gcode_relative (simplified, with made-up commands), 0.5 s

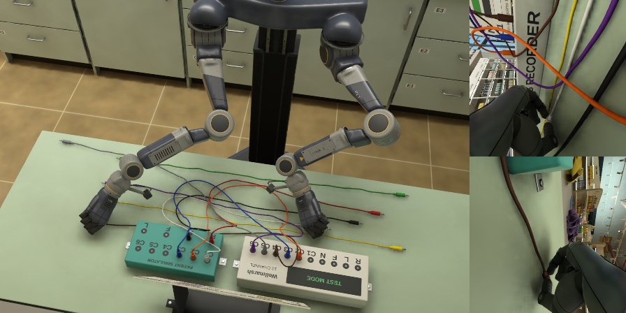R 640 -490 4, 10 -70 -71, 99 9 5, 1, tips 18 35 104, 19 59 106, 6 44 73, -10 40 64, -21 39 58. L 525 243 4, 2 71 -70, -100 -2 -6, 1, tips 18 -35 104, 19 -59 106, 6 -43 73, -10 -40 65, -21 -39 59. Base. Camera 1362 103 1427, -60 -10 -80, -18 98 1

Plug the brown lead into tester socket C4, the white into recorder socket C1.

T1 G91 G1 X-0.1 Y-0.2 Z-3.7 A0.0 B0.0 C0.0 S8.2
T1 M100 (thumb) -0.4 -2.0 2.3
T1 M100 (index) -0.6 4.0 1.1
T1 M100 (middle) 0.0 0.0 0.7
T1 M100 (ring) 0.0 0.4 0.7
T1 M100 (little) -0.1 0.0 -0.3
T2 G91 G1 X-0.5 Y0.0 Z-3.0 A0.0 B0.0 C0.0 S7.8
T2 M100 (thumb) -0.5 1.4 1.0
T2 M100 (index) -1.4 -3.5 1.2
T2 M100 (middle) 0.0 0.0 0.6
T2 M100 (ring) 0.0 0.1 -0.3
T2 M100 (little) -0.1 0.0 -0.1
